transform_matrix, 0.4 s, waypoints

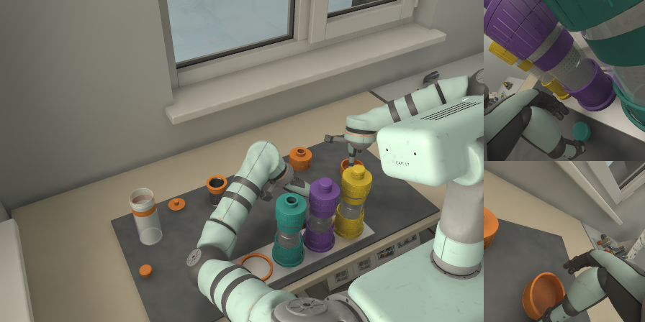R 559 -270 63, 0 0 -100, 65 -76 0, 81, tips 12 -8 104, 18 86 105, 3 87 106. L 464 -23 58, 0 0 -100, 43 91 0, 46, tips 13 -10 104, 17 -68 106, 4 -69 105. Base. Camera -157 447 886, 68 -34 -65, -46 -89 -3
right matrix: 0.763 0.647 0.000 0.559 0.647 -0.763 0.000 -0.270 0.000 0.000 -1.000 0.063; gripper: 0.081; thumb: 0.012 -0.008 0.104; index: 0.018 0.086 0.105; middle: 0.003 0.087 0.106
left matrix: -0.905 0.425 0.004 0.464 0.425 0.905 0.003 -0.023 -0.002 0.004 -1.000 0.058; gripper: 0.046; thumb: 0.013 -0.010 0.104; index: 0.017 -0.068 0.106; middle: 0.004 -0.069 0.105
base: 0.000 0.000 0.000

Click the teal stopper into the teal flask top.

right matrix: 0.768 0.640 0.003 0.559 0.640 -0.768 0.005 -0.269 0.005 -0.002 -1.000 0.063; index: 0.018 0.086 0.106
left matrix: -0.909 0.417 -0.003 0.462 0.417 0.909 0.005 -0.024 0.005 0.004 -1.000 0.052; gripper: 0.045; thumb: 0.013 -0.012 0.104; index: 0.017 -0.067 0.106; middle: 0.004 -0.068 0.105
base: -0.001 -0.001 0.000
